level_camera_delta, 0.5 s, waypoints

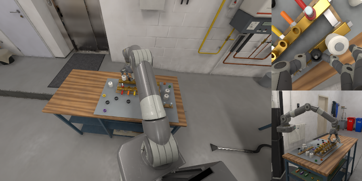R -60 751 778, 0 100 -1, -63 1 77, 28, tips 0 -28 174, 30 95 176, 0 23 176, -30 95 176. Base. Head -22 51. Camera 861, 0 77 63, 100 0 0

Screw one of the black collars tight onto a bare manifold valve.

R500506500500500500485t500516495i500500500m500476491r500500500 B500500500
